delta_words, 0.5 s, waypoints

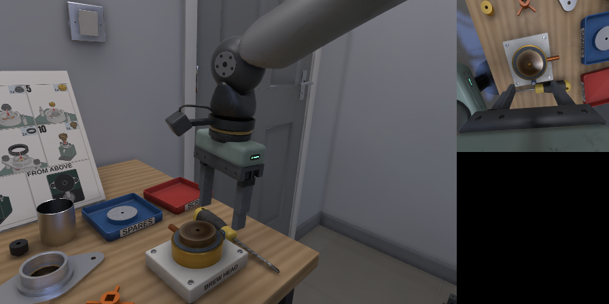R 1 239 432, -6 100 -2, -65 -2 76, 75. Camera 323, 2 31 95, 100 -5 0

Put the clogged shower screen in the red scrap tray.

R left 17 up 8 near 27 tipnear 7 cw 35 tipleft 18
